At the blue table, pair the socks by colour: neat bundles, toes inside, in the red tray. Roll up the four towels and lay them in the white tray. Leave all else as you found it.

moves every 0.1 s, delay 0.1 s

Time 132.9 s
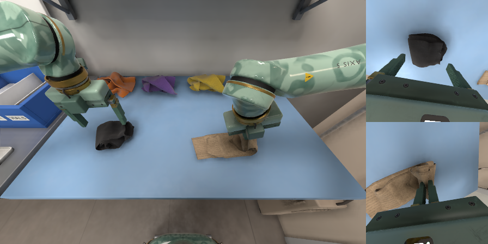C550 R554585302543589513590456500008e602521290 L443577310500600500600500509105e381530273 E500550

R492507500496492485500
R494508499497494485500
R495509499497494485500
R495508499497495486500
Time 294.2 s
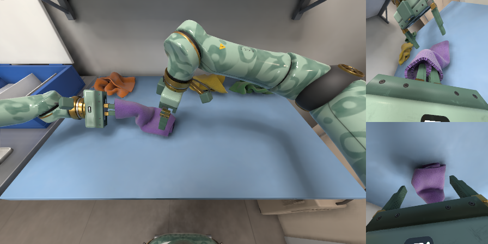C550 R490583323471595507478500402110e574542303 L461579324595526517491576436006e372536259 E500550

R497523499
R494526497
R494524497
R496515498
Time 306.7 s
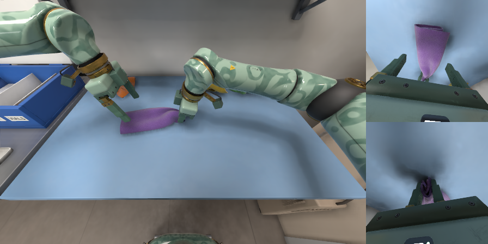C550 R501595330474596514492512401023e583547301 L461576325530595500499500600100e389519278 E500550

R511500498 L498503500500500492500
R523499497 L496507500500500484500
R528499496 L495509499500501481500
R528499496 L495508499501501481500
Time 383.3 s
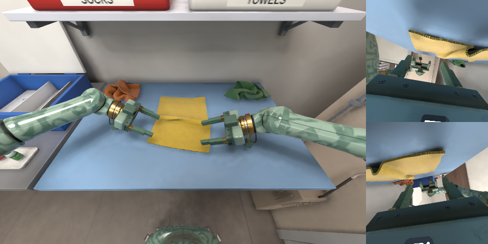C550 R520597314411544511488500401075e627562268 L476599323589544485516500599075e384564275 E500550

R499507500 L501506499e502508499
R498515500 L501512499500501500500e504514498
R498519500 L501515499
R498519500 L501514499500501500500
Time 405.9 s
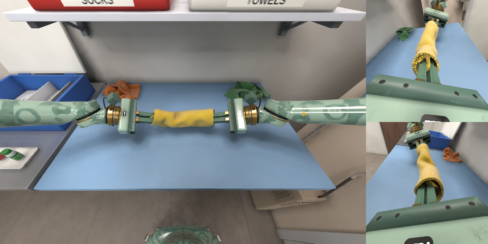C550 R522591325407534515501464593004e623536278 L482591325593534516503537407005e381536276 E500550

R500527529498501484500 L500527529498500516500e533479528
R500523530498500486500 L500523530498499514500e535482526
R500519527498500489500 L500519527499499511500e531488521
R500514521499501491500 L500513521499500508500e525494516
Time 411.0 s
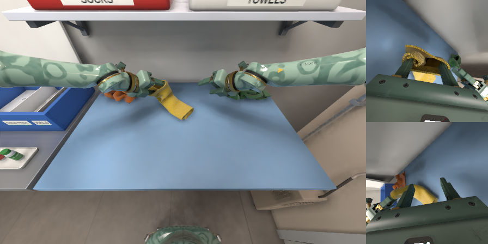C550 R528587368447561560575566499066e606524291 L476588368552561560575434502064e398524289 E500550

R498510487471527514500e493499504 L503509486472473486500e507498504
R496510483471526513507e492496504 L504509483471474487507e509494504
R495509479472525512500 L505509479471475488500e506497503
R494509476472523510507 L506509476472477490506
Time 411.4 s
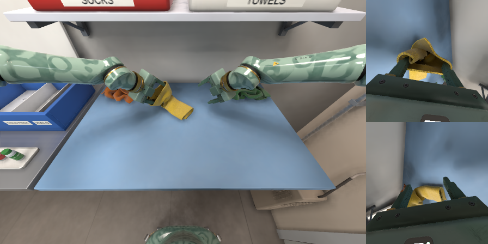C550 R527592363456575550549566443079e603525292 L477592362543575550549434557080e401524291 E500550

R493508473473521509500 L507507473473479492500
R493506472474519507505 L507506472474481493505
R493504471475516506500 L508504472476483494500
R492503472477514505504 L508502472478485495504
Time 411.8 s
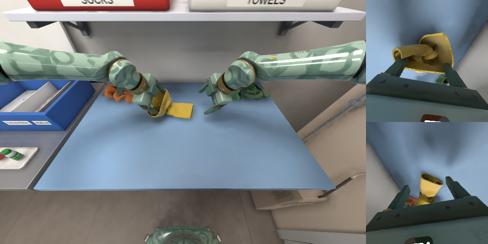C550 R525595353459585534522545413091e601525293 L479595352540585534522455587091e403524292 E500550

R493501474480513504500 L507500474480487496500
R494500478483510502500 L506499477483490497500
R496499486490506501500 L504499486489494499500
hold
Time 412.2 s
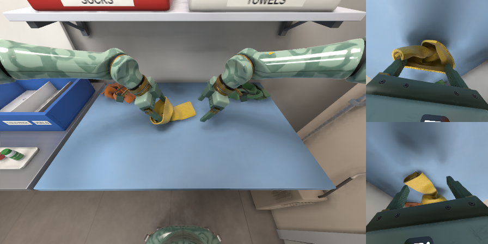C550 R521596341459590514501515401095e600525294 L482595341541590514500484599094e403525293 E500550

hold
hold
hold
hold
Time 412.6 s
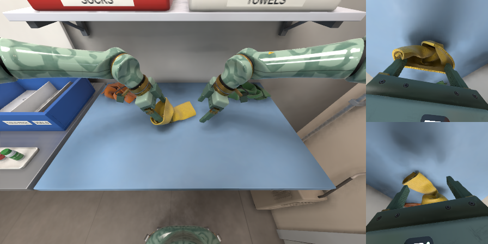C550 R521596341459590513500514401095e600525294 L482595341540591513499486599095e404525293 E500550

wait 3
L501499499500500500490
L503498499500500500490
L504497499500500500490
L504496500500500500490
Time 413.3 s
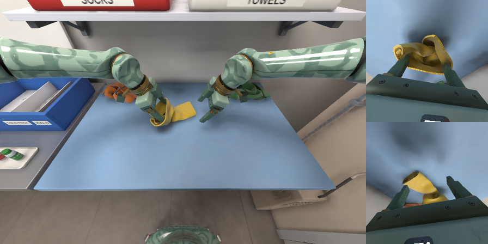C550 R521596341459590513500515401095e600525294 L483595341540591513499486599084e404524293 E500550

L504497500500500500490
L503496499500500500490
L498490496500500500490
L493483493500500500490
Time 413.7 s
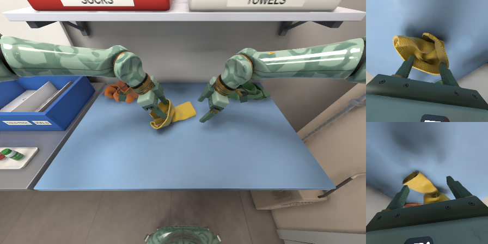C550 R521596341459590513500515401095e600525294 L484594341540591513499486599064e406524294 E500550

L490480492500500500490
L490479493500500500496
L491480493e491488490
L491481493e491490491
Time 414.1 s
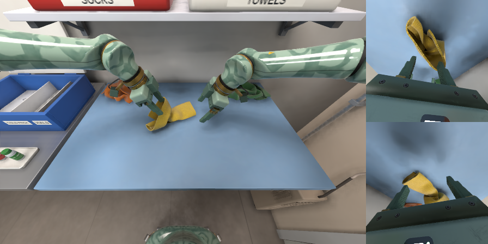C550 R521596341459590513500515401095e600525294 L481586338540591513499486599050e401520290 E500550

L494488494e494494493
Le499497498
hold
hold
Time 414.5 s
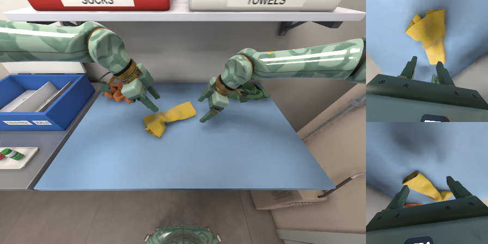C550 R521596341459590513500515401095e600525294 L479582336540591513499486599050e399517287 E500550

hold
L500499500
hold
hold
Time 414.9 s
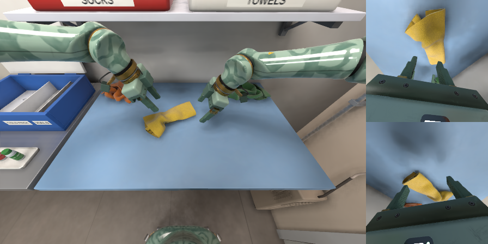C550 R521596341459590513500515401095e600525294 L479582336540591513499486599050e399517288 E500550

hold
L490509502498495502500
L480518504496490504500
L475522506495488504500
L475521506495488504500
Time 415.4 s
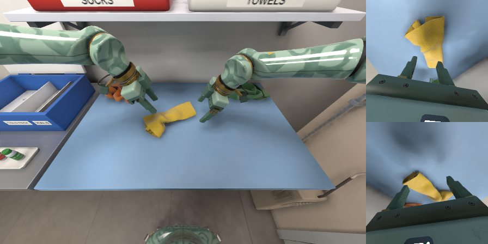C550 R521596341459590513500515401095e600525294 L475585337537592513493489599050e398518287 E500550

L475521505494488505500
L476521505494488506497
L476521506495488505500
L478519505495489505500
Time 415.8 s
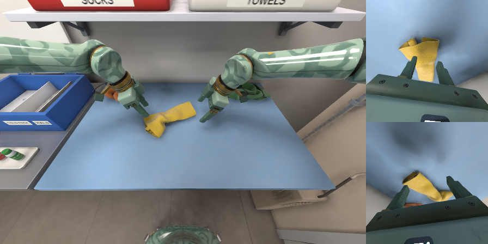C550 R521596341459590513500515401095e600525294 L464595340528595510476497597047e397521288 E500550

L486511503497493503500
L495504500
hold
hold
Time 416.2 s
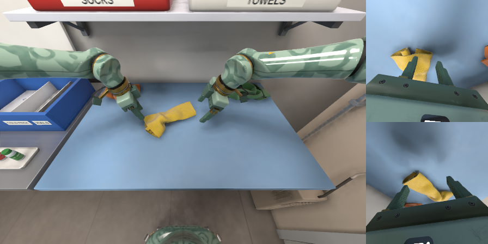C550 R521596341459590513500515401095e600525294 L458600341523597508466500594047e397522288 E500550

L500499500
hold
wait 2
L502507500500499501500
L504514501
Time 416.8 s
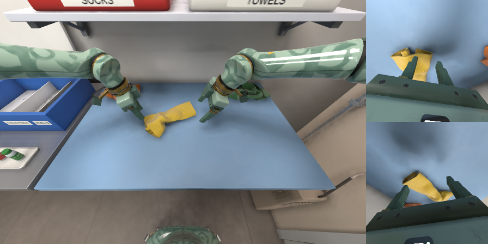C550 R521596341459590513500515401095e600525294 L458600341523597509466500594047e397522288 E500550

L505517501
L504516501
L504516501
L504515501
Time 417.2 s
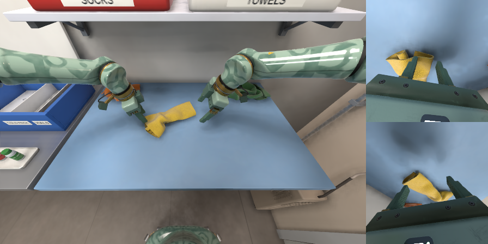C550 R521596341459590513500515401095e600525294 L460607342522597509465500594047e399526290 E500550

L503509501
L501503500
hold
hold
L500500499500500500491
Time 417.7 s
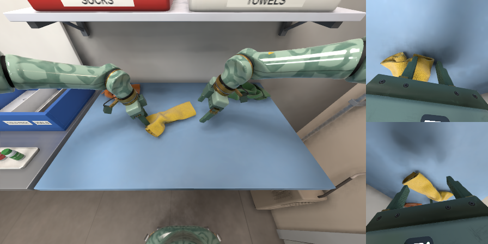C550 R521596341459590513500515401095e600525294 L461611342522597509465500594047e401528292 E500550

hold
L500499500500500500491
hold
hold
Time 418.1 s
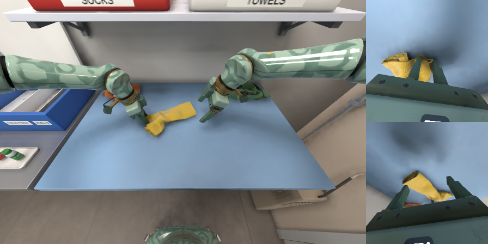C550 R521596341459590513500515401095e600525294 L461611342522597509465500594029e401528292 E500550

L500500499500500500490
hold
L500500499500500500481
hold
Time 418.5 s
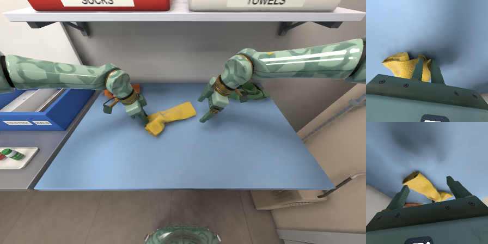C550 R521596341459590513500515401095e600525294 L461611342522597508465500594019e401528292 E500550

hold
hold
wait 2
L505488496500502500500
L510477492500504500500e503484498
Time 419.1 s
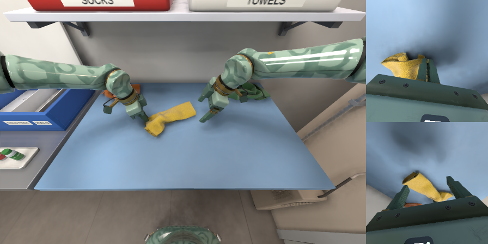C550 R521596341459590513500515401095e600525294 L461611342522597508466500594004e401528292 E500550

L513471490500506500500
L514471490501506500500
L513467488503505499500
L513463486505505497500
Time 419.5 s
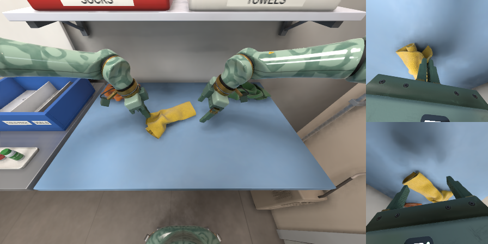C550 R521596341459590513500515401095e600525294 L466599338523597508473499596004e401521291 E500550

L512461486506505496500
L513461486506505496500
L513462486506505497500
L513461486507505497500
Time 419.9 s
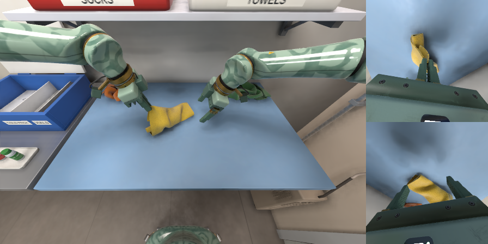C550 R521596341459590513500514401095e600525294 L472582333529595515479491597004e398514285 E500550

L513461486507505497500e496483487
L512461486506505497500e497483487
L508462489503505497500e498485488
L504464492501505499500e498488490
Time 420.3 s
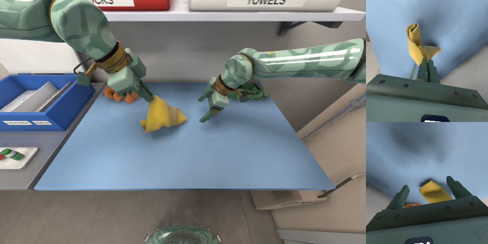C550 R521596341459590513500515401095e600525294 L477568328534592521485483597004e396507280 E500550

L502465495500505500500e501489493
L502465495500505500500
L502464494500505500500
L502464494500505500500
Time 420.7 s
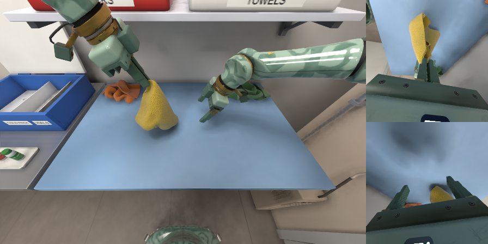C550 R521596341459590513500515401095e600525294 L478551325536591519492482598004e397502276 E500550

L502465494500505500500
L502465494500504500500
L502465496500503500500
L501466498
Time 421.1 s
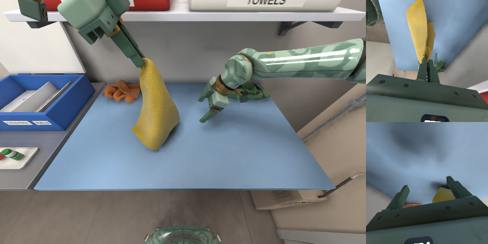C550 R521596341459590513500514401095e600525294 L478538323537591517498482598004e398497274 E500550

L500467499
L500466499
L501466499e510491499
L501469499
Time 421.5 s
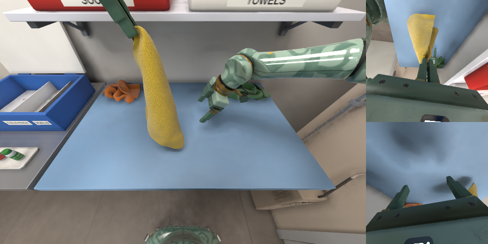C550 R521596341459590513500515401095e600525294 L478522323537591517499483598004e402492272 E500550

L500481500
L500493499
hold
hold
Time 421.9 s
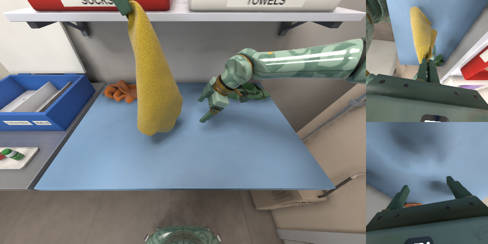C550 R521596341459590513500515401095e600525294 L479515323537591517499482598004e405490272 E500550

hold
hold
hold
hold
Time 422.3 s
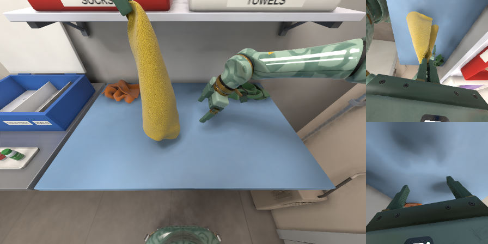C550 R521596341459590513500515401095e600525294 L479515323537591517499482598004e405490272 E500550

hold
hold
hold
hold
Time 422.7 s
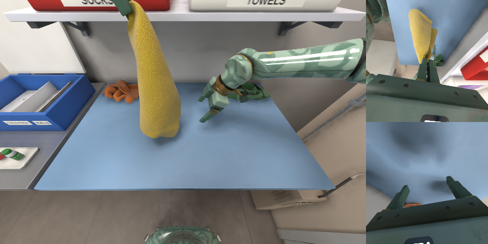C550 R521596341459590513500515401095e600525294 L479515323537591517499482598004e405490272 E500550

hold
hold
hold
hold
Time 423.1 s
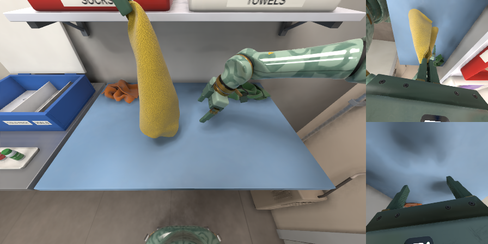C550 R521596341459590513500515401095e600525294 L479515323537591517499482598004e405490272 E500550

hold
hold
hold
hold
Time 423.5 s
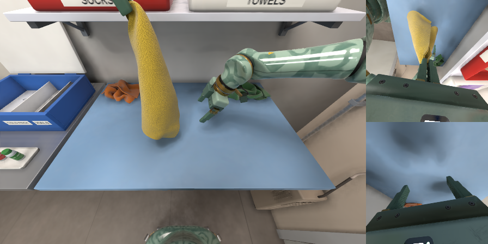C550 R521596341459590513500515401095e600525294 L479515323537591517499482598004e405490272 E500550

hold
hold
hold
hold
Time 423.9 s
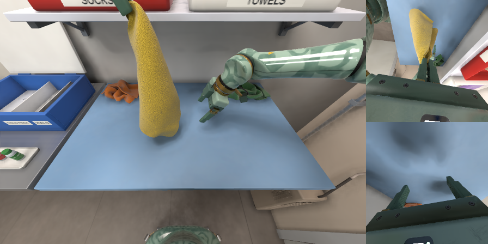C550 R521596341459590513500515401095e600525294 L479515323537591517499482598004e405490272 E500550

hold
hold
hold
hold
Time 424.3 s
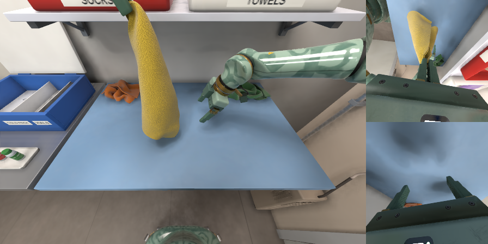C550 R521596341459590513500515401095e600525294 L479515323537591517499482598004e405490272 E500550

hold
hold
hold
hold
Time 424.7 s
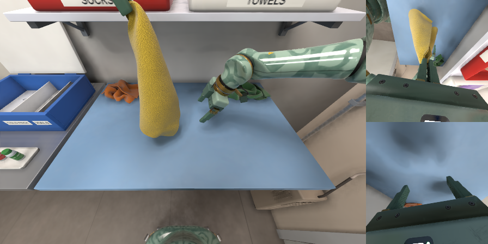C550 R521596341459590513500515401095e600525294 L479515323537591517499482598004e405490272 E500550

hold
hold
hold
hold
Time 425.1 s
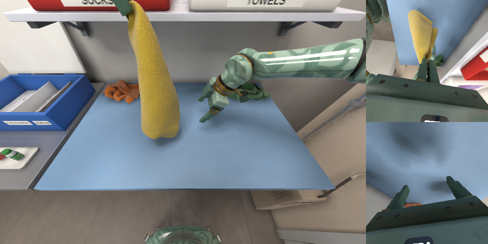C550 R521596341459590513500515401095e600525294 L479515323537591517499482598004e405490272 E500550

hold
hold
hold
hold
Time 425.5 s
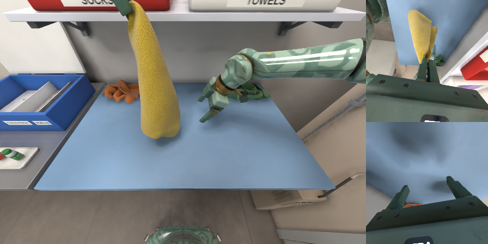C550 R521596341459590513500515401095e600525294 L479515323537591517499482598004e405490272 E500550

hold
hold
hold
hold
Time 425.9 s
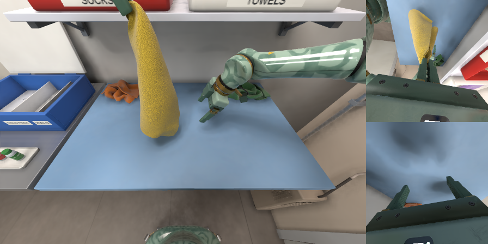C550 R521596341459590513500515401095e600525294 L479515323537591517499482598004e405490272 E500550

hold
hold
hold
hold
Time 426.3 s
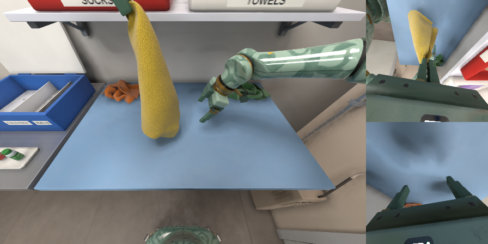C550 R521596341459590513500515401095e600525294 L479515323537591517499482598004e405490272 E500550

hold
hold
hold
hold
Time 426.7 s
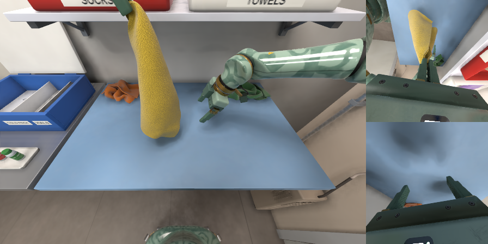C550 R521596341459590513500515401095e600525294 L479515323537591517499482598004e405490272 E500550

hold
hold
hold
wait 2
R500499499499500500493 L499499499496491499500
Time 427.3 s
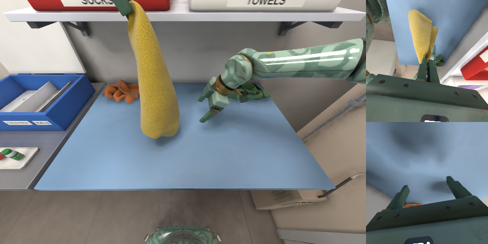C550 R521596341459590513500515401095e600525294 L479515323537591517499482598004e405490272 E500550

R500499499499500500486 L499499499492482498500e500504504
R500500500500500500500 L498499499490475497500
R500500500501500500493 L497499499489470497500
L497498498487466496500
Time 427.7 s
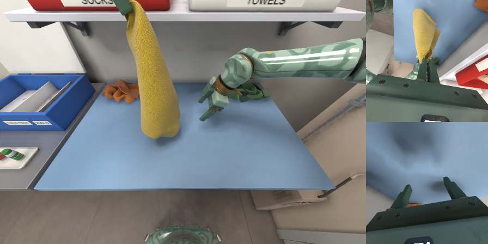C550 R521596341459591512500514401081e600525294 L478515323536592516481490598004e405491273 E500550

R501499499500500500493 L497499498487464496500
L497500499486461496500
R500499500500500500493 L497499498486459496500e502500502
L497498498486459496500
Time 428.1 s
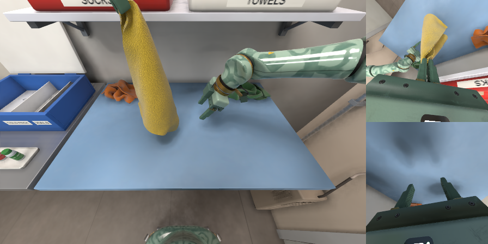C550 R521596341459590513500514401067e600525294 L477515323533593516431512571004e406489272 E500550

R500499499500500500493 L497499498486459496500
L497500498487459496500e501502503
R500500499500500500493 L497499498488461496500
L497499499489464496500
